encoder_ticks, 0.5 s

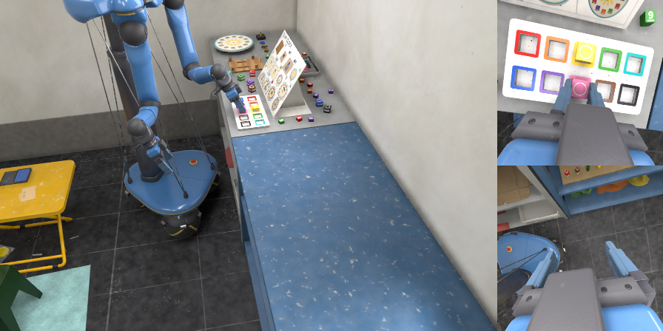R joints 73 -7 120 28 -112 -84, 259 -464 773, 40 16 -90, 38 -93 0, 94. L joints -44 13 105 -25 -106 57, 471 -31 820, 40 18 -90, 40 -92 0, 32. Torso joints 586. Base. Camera 972 -1713 1884, -21 74 -63, 97 24 -4
2875,1965,3414,2367,769,1094,94,1553,2195,3244,1765,845,2701,32,586,0,0,2048

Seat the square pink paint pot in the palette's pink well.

2875,1965,3414,2367,769,1094,94,1552,2190,3237,1767,856,2707,47,586,0,0,2048
